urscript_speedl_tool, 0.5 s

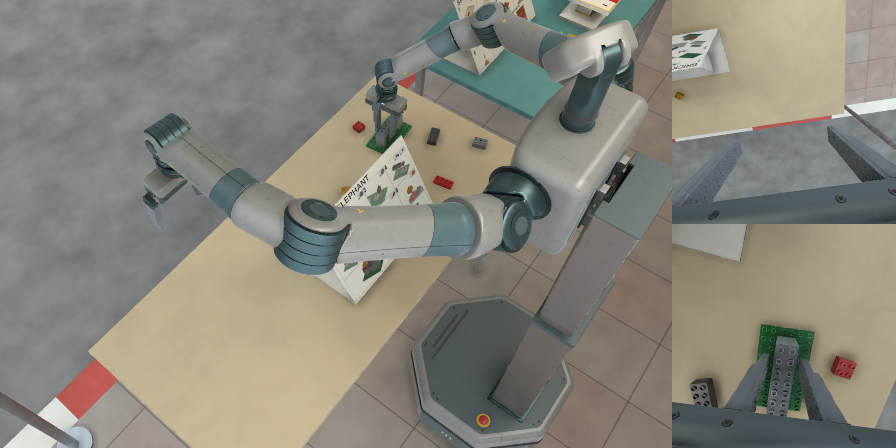R 99 1594 1405, 0 100 0, -84 0 54, 46. L -376 1083 762, -16 98 13, -63 0 -78, 128. Base. Camera 1658, -4 84 54, 100 4 0

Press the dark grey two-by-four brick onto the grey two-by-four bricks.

speedl(in_tool([-0.007, -0.012, -0.049, 0.00, 0.00, 0.10]), a=5) # right
rq_move(164) # right
speedl(in_tool([0.000, 0.000, 0.000, 0.00, 0.00, 0.00]), a=5) # left
rq_move(0) # left
set_base([0.000, 0.000, 0.000])
